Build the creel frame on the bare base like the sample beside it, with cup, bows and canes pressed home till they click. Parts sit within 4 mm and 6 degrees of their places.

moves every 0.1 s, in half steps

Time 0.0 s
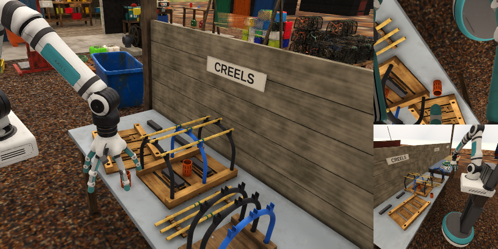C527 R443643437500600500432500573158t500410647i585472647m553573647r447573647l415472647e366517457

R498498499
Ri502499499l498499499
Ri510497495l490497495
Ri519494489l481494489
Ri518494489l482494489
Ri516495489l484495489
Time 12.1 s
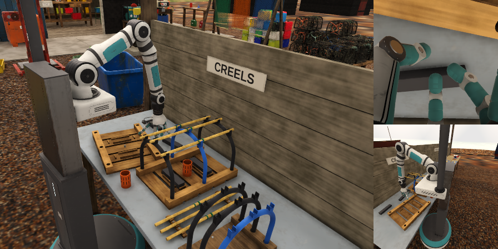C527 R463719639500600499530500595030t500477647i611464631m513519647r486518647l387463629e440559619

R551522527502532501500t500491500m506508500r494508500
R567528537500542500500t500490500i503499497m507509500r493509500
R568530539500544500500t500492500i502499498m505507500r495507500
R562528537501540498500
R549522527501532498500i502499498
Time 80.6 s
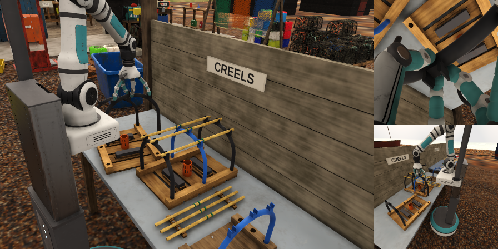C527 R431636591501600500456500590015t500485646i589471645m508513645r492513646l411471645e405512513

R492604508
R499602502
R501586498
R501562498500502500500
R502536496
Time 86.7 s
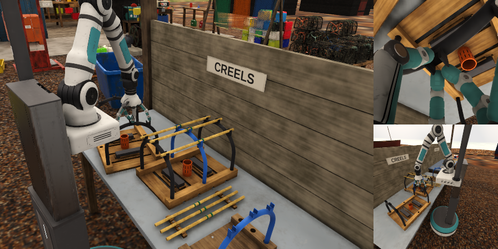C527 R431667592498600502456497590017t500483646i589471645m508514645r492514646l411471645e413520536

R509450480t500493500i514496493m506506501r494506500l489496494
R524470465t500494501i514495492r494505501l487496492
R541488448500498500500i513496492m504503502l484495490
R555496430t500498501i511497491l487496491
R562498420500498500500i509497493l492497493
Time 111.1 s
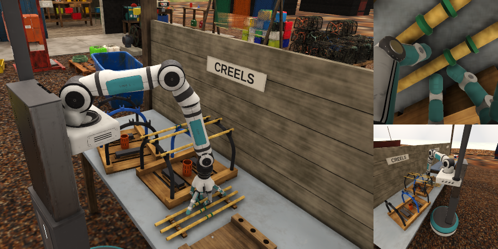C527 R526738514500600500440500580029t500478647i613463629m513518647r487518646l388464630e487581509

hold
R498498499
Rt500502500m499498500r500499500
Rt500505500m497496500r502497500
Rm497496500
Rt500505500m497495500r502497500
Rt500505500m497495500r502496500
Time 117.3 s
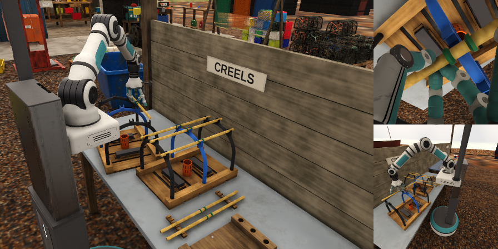C527 R426668654502600496410500456010t500486647i595469643m507510646r492510645l411471645e412549571

R497500501
hold
hold
Rt501520487r502487493
hold
R502498495
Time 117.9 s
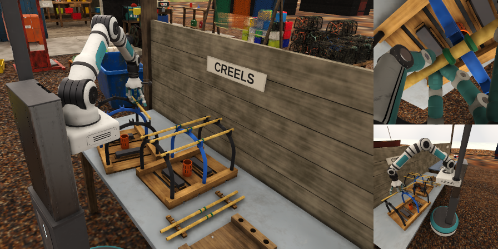C527 R426668654502600496410500456010t500486647i595469643m507510646r492510645l411471645e412549572

hold
hold
hold
R499504497
R498512499500502500500
R499518497
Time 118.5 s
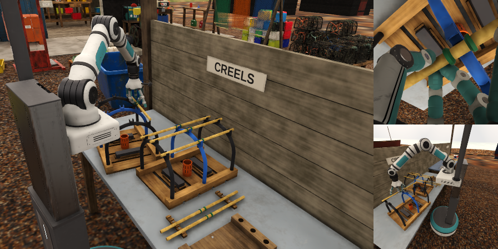C527 R426670654502600496410500457010t500486647i595469643m507510646r492510645l411471645e412550572

R501518498
R502516496t501521487m497482490r501487494
R500514496
R500512496
R499508497
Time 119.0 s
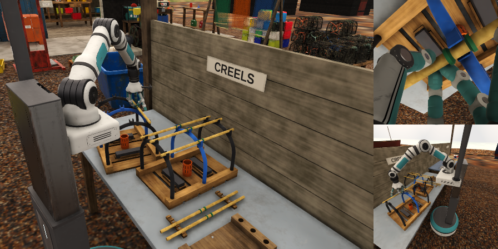C527 R426675654502600496410500457010t500486647i595469643m507510646r492510646l411471645e412553574

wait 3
Rt500516490m498486492r502491495
Rt500506497m499495498r500497499
Rt500499500m500501500r499500500
Rr499500500
Rm501500500r499501500
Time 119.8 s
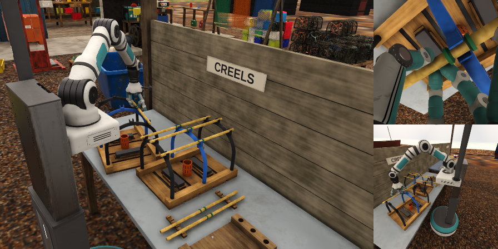C527 R426675654502600496410500457013t500484648i595469643m508512647r492512646l411471645e412553574

Rt500500499m501500500
Rt500498499m503502499r498502499
Rt500495499i506498496m505505499r496505500l492497496
Ri509497493l487496493
Rt500498500i513496490m502503501r498503501l487496492
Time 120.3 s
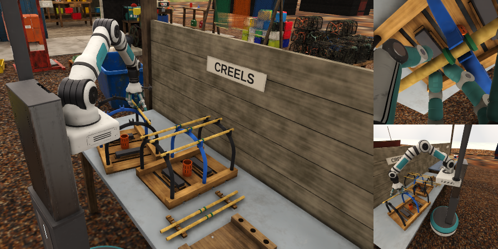C527 R426675654502600496410500457023t500480646i600468640m512515646r488516646l404469642e412553574

Rr500500501l487496491
R501488498502500501500i509497493l489496492
R500476496504500502500l492497493
R500470496505500502500i503499497l495498496
R500472496505498502500
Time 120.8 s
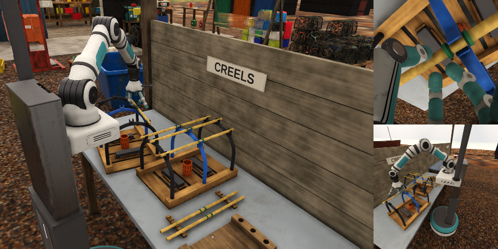C527 R426672654501600498410500457024t500480647i612464630m512516647r488516647l390464632e412550572

R502482496l496499496
Rl497499497
R499498497
Rl497499497
hold
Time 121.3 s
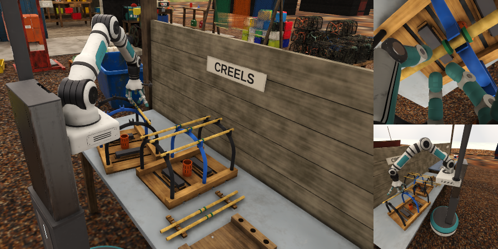C527 R426670654500600500410500456024t500480647i612464629m512516647r488516647l388464630e412549571

hold
Rt500503500i501500500m497497500r502497500l499500499
Rt500505500m497496500r503496500
Rt500505500m497495500r503496500
Rt500505500m497495500r503496500
Rt500505500m496495500r503496500
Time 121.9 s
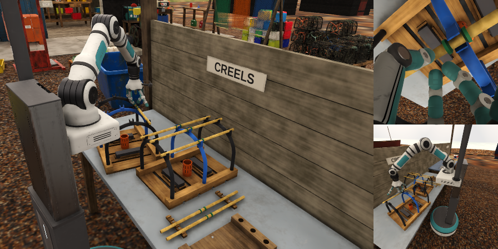C527 R426670654500600500410500456013t500485647i613464629m509512647r491512647l389464631e412549571

Rt500505500m496495500r503496500
Rt500505500m496495499r504495500
Rt500505500m495494502r504495500
Rt500505500m495495501r505494501
Rt500504498i499500500m494493497r506493499
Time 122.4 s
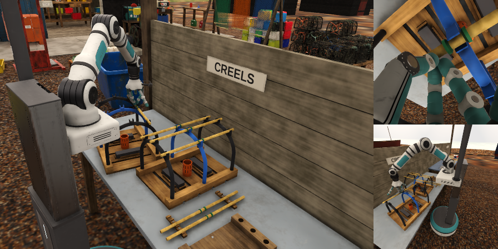C527 R426670654500600500410500456001t500493647i613464629m507507651r494507649l389464631e412549571

R501502498t500517489i497501503m485482487r513484489l500499500
R501508498t500523484i494502505m482479484r518480484l505501504
R501514498t500517490i494502505m487486490r514487490l508503507
R501518498t500509495i494502505m491493495r509494495
R500526496t500503498i494502505m495499498r505499498l506502505
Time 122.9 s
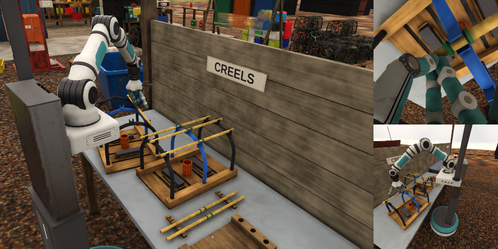C527 R426671654500600500410500456000t500493647i606466635m506502650r495502649l396466637e412550572

R500532496500502500500t500503497i494502504l503501502
R502536496t500503497i494502504r504500499l500500499
Ri497501502m494499498r503501499l497499497
Rt500504497m494500498l494498496
Rm495500499r503502500l493498495
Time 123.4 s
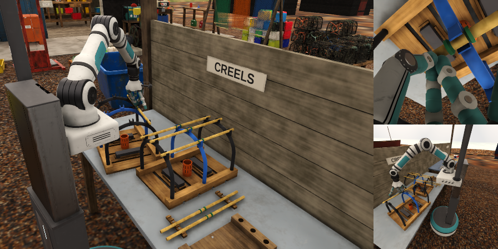C527 R425671654500600502410501457000t500490647i600468639m507501649r495501647l400468640e412550572

Rt500504498i501499499r503503500
R504520495t500502498i502499498m498501499r502504500
R503494497t500494499i507498495m503507500r497510501l496499497
R505472494t500486500i511497492m509515499r492517500l496499496
R508454488t500485501i510497492m510518499r491517499l496498496
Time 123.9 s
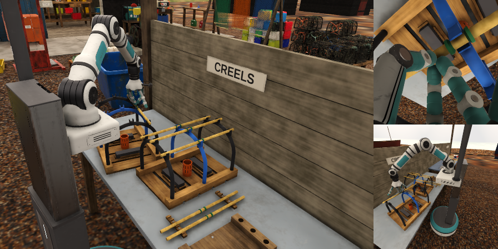C527 R426669655500600500410500457008t500485646i606466635m508505649r492509648l393466635e412548571

R519452467500506500500i506498494m508515498r493512499
R537466442500514500500t500497500m504508498
R552482422500520500500m501503499r499502500
R560490413500522500500t500501500i502499498m500501500
R561492411500524500500i502499498m499500500r501499500
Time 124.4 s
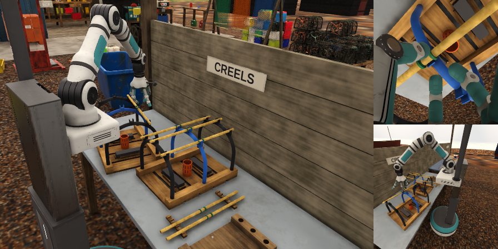C527 R437662639500600500405500470033t500476646i609465633m515519647r485520647l394465635e416537560

R561494411500524500500t500501500
R562496409500522500500
R562498409498522499500i504499496
R560498409498524499500t500501500m499499500r501499500
R561496411500524500500i503499498
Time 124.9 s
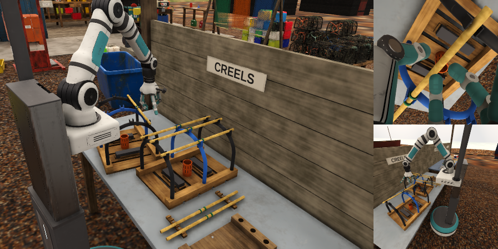C527 R454661614500600501400500493031t500477646i608465633m514519647r486519647l394465635e423528547

R562496409500522500500
R562498409498522499500i504499496
R561498411498524499500i503499497
R561496411498524499500
R562496409498522499500
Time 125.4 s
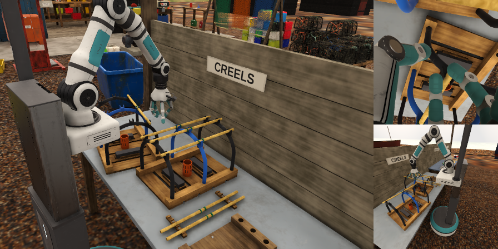C527 R472660590500600500401499515029t500477646i612464630m514518647r487518647l394465635e429523535

R562498409500522500500
R560498409500524500500
R561498411499524497500
R561502411499522497500
R562504409498522499500
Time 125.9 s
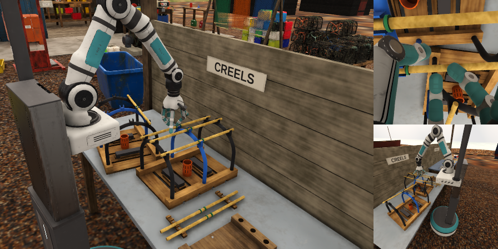C527 R489661565500600501407500537029t500477646i612464629m514518647r487518647l394465635e435522524

R562506409498524499500
R561508411498522499500
R554512419500520500500
R546512431500518500500
R539512441498516499500
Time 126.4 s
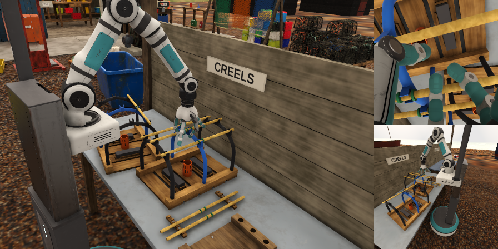C527 R505663542499600501416499555029t500477646i612464629m514518647r487518647l394465635e443524517

R534514447498514499500
R538522445498514499500
R547532433499518497500
R550542428501518498500l496499497
R545548433500516500500
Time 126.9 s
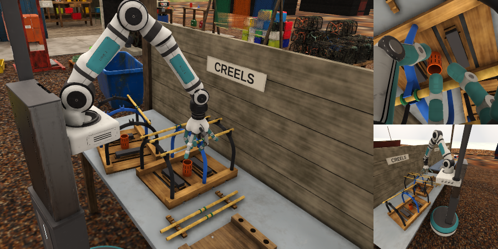C527 R517671526500600501426499567029t500477646i612464629m514518647r487518647l393465635e454530511

R535550446498514499500l496499497
R526546461499512497500l496499496
R523548464501510498500
R524558460500510500500l496499496
R527564459498510499500l497499498
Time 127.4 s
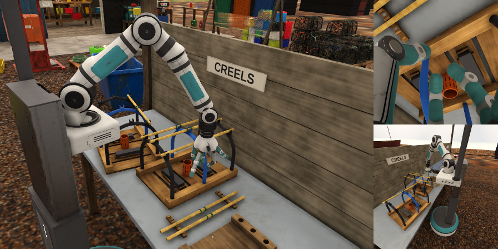C527 R526686513499600501434499576029t500477646i612464629m514518647r487518647l391464632e467541506

R524562465498510499500
R517556471501508498500l498499498
R512554477501506498500
R507564484
R508584488498502499500
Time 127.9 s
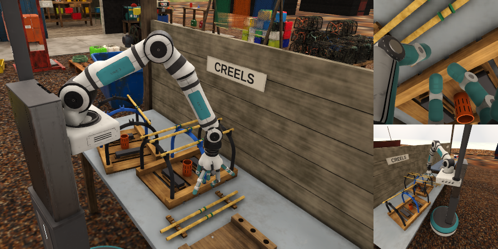C527 R531704506499600501440499580029t500477646i612464629m514518647r487518647l387463629e477555503

R506596492
R502596495501502498500
R500580496501502498500
R497558497
R496534500
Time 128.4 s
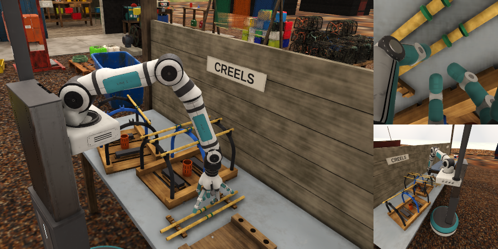C527 R533728504499600500441499581029t500477646i612464629m514518647r487518647l387463629e485575502

R497512501
hold
hold
R498498499
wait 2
R497498503
hold
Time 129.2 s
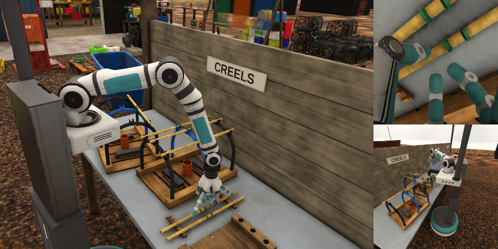C527 R532730504500600500441500580029t500477646i612464629m514518647r487518647l387463629e486576502

hold
hold
R497514501
R499532502
R499536502
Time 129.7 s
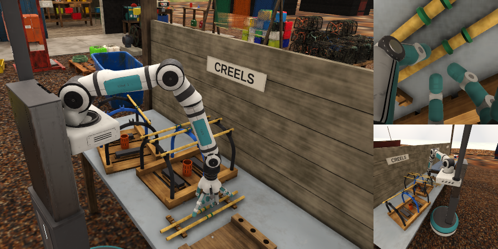C527 R533733505500600500441500581029t500477646i612464629m514518647r487518647l387463629e487580503

R498530499
R498518499
hold
hold
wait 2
Rt500501500m498498500r501498500
